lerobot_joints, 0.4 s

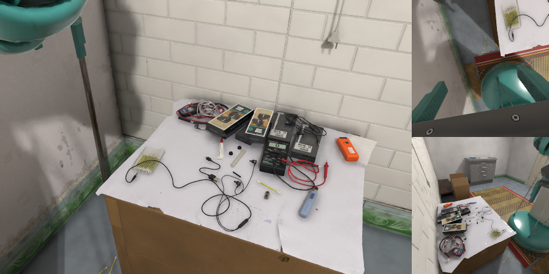R joints -5 11 -36 19 -64 -39 22, 525 164 343, 0 0 -100, 0 -100 0, 110. Torso joints 569. Camera -24 -399 627, 75 29 -59, 37 -93 2
{"j1.pos": -4.8, "j2.pos": 11.3, "j3.pos": -36.1, "j4.pos": 18.6, "j5.pos": -63.5, "j6.pos": -39.3, "j7.pos": 21.6, "grip.pos": 100, "t1.pos": 569.3}

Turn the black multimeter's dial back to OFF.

{"j1.pos": -4.2, "j2.pos": 10.9, "j3.pos": -36.0, "j4.pos": 19.1, "j5.pos": -65.0, "j6.pos": -39.1, "j7.pos": 14.9, "grip.pos": 64, "t1.pos": 569.2}
